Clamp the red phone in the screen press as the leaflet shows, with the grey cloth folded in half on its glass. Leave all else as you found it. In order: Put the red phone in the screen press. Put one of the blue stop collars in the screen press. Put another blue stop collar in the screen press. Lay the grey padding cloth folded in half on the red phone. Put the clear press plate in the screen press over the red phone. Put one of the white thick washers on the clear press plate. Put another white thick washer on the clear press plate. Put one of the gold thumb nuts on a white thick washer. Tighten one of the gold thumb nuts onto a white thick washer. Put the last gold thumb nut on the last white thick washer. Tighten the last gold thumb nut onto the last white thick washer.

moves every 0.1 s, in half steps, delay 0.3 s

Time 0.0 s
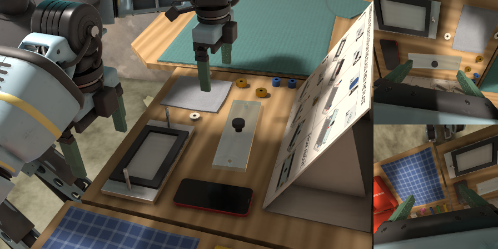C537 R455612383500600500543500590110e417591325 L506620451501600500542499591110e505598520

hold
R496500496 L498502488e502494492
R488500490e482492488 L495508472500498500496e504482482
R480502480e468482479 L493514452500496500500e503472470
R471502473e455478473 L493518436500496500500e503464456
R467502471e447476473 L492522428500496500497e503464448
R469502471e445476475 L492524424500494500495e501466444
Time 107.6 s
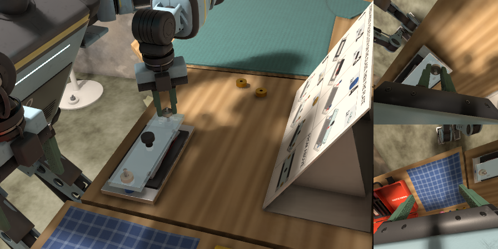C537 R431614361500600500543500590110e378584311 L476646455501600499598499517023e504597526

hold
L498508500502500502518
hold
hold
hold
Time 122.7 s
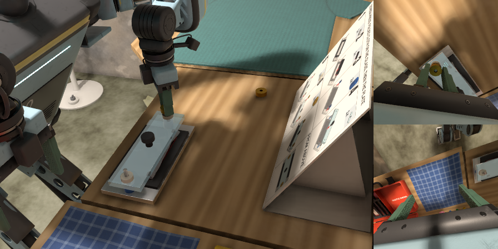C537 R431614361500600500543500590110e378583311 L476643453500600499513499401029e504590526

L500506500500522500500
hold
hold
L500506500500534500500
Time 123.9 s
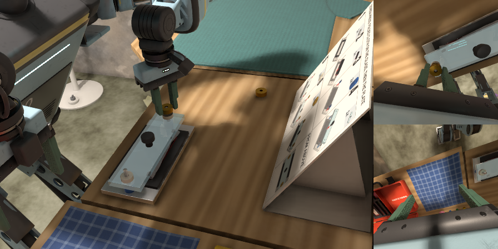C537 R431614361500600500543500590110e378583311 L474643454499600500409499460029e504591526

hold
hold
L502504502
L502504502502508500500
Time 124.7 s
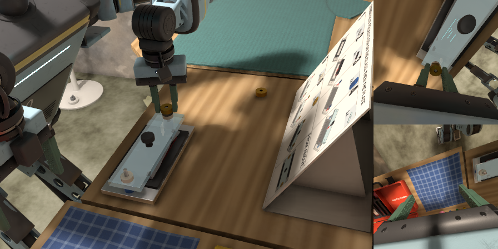C537 R431614361500600500543500590110e378583311 L474643454499600501400499505029e504592526

L502504502500594498500
L502504502502594500500
L502504502502594500500e500498496
L502504502500594500500
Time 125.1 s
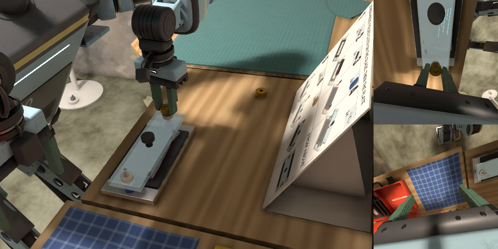C537 R431614361501600500543500590110e378583311 L474643455500600501421500561029e504592526

L502504502500596500500
L502504502500594498500
L502504500500594498500e500502498
L502504500502594500500
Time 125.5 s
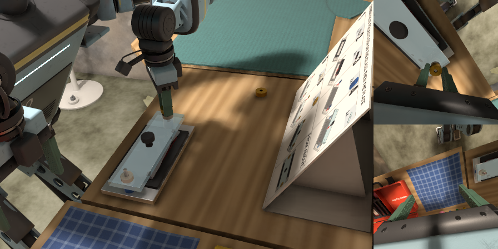C537 R431614361500600500543500590110e378583311 L475643455500600501478500598029e504593526

L502504500502596500500
L502504500500596500500
L502504500500594500500e500500500
L500504500500594498500
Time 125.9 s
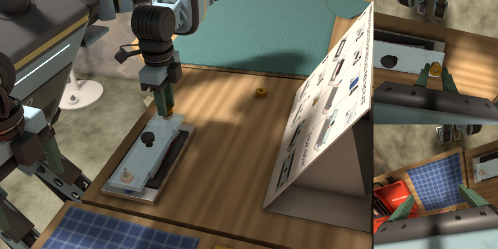C537 R431614361500600500543500590110e378583311 L475643456501600500546499589029e504594526

L500504500500594500500
L500504500500588500500
L500504500500556500500
L500504500500522500500
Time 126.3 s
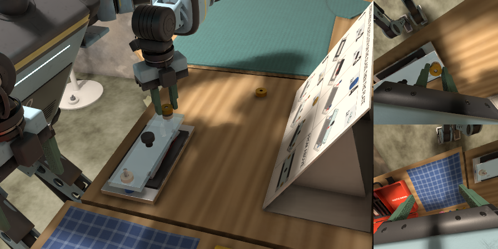C537 R431614361500600500543500590110e378583311 L476643455501600499595499530029e504595526

hold
hold
L500504500500500500515
L500504500500500500514
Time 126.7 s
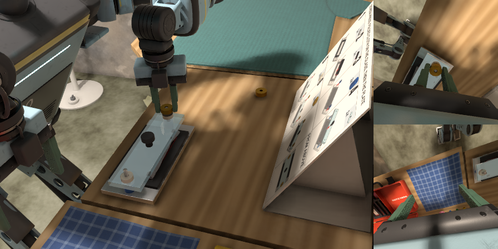C537 R431614361500600500543500590110e378583311 L476643455501600499600499497029e504596526

hold
hold
hold
hold
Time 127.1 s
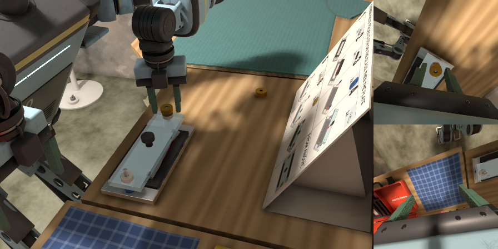C537 R431614361500600500543500590110e378583311 L476644455501600499600499497043e504596526

L500500500500456500500e500492500
L500500500500412500500
L500498498500394500500
L500500500500392500500e500496500
L500500500500392500500
L500500500500392500500
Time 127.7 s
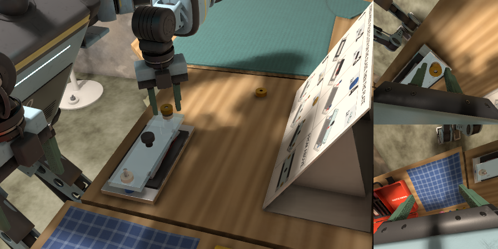C537 R431614361500600500543500590110e378583311 L476644455501600499596499528043e504595526

L498500500500392500500e500496498
L498500500500392500500
L500500500500392500500e500492502
L500500500500394500500
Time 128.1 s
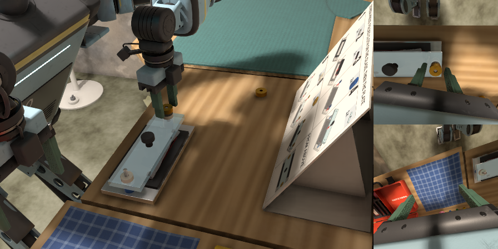C537 R431614361500600500543500590110e378583311 L476644456501600500546499589043e504595526

L500500500498392500500
L500500500498392500500e498494502
L502498500500392500500
L500498500500392500500
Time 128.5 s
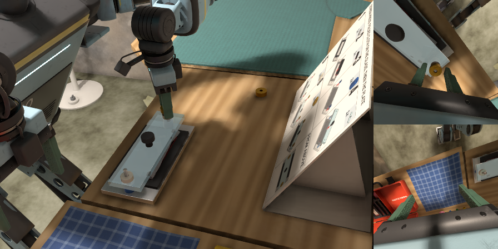C537 R431614361500600500543500590110e378583311 L475644456501600501468499595043e504593526

L500500500500392500500e500498498
L500500500500392500500
L500500500500392500500e500492500
L500500500500394500500
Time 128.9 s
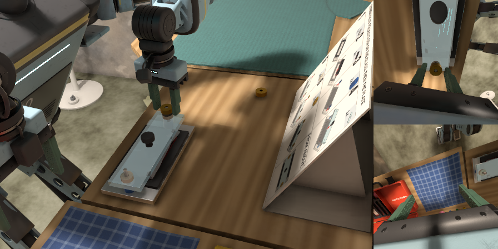C537 R431614361500600500543500590110e378583311 L474644455500600501406499533043e504592526

L500500500500394500500
L500500500500392500500e500496502
L500498500500392500500
L500498500500392500500
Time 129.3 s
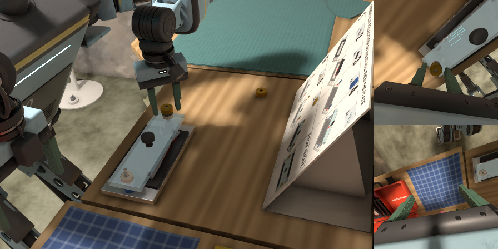C537 R431614361500600500543500590110e378583311 L474644454499600501411499455043e504591526

L500500500500392500500e500494502
L500500500500394500500
L500500500500392500500
L500500500500400500500e498492496
